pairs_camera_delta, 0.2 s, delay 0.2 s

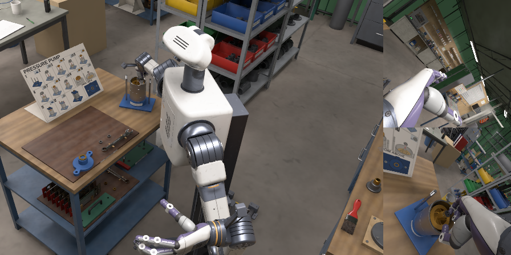R -286 -257 2095, -2 76 65, -25 -64 73, 15, tips 17 27 106, 17 69 109, 7 44 74, -10 40 66, -21 39 60. L -91 220 871, -88 -45 15, 41 -56 72, 96, tips 15 12 123, 21 -106 124, 4 -106 125, -13 -107 122, -28 -104 102. Base. Camera 1324, 11 -77 -63

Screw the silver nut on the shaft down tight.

R: position x=-7 y=-16 z=+18 rotation rx=+0.0 ry=+0.0 rz=+0.1 grip=-2 thumb thumb_x=+0 thumb_y=+0 thumb_z=+0 index index_x=+1 index_y=-3 index_z=-2 middle middle_x=-1 middle_y=+0 middle_z=-1 ring ring_x=+0 ring_y=+0 ring_z=+0 little little_x=+0 little_y=+0 little_z=+0 | L: position x=+1 y=+2 z=-1 rotation rx=+0.1 ry=+0.0 rz=+0.0 | base forward=+0 left=+0 turn_left=+0.0
